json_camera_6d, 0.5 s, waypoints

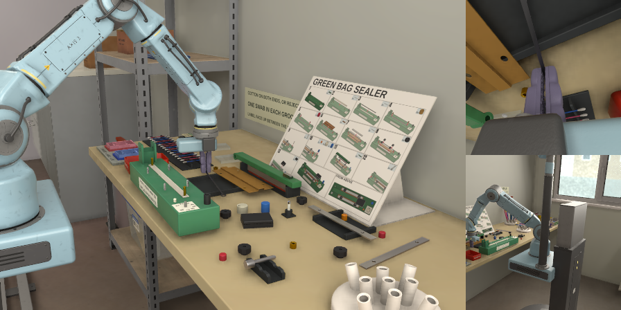R -74 36 1290, 0 96 27, -96 7 -26, 3. Base. Camera 417, 0 -96 -28
{"arm": {"position": [-0.074, 0.036, 1.290], "rotation": [0.271, 0.264, -0.926, -0.963, 0.074, -0.261], "gripper": 0.003}, "base": [0.000, 0.000, 0.000]}

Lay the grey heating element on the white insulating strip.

{"arm": {"position": [-0.088, -0.003, 1.263], "rotation": [0.309, 0.262, -0.914, -0.951, 0.085, -0.297], "gripper": 0.000}, "base": [0.000, 0.000, 0.000]}
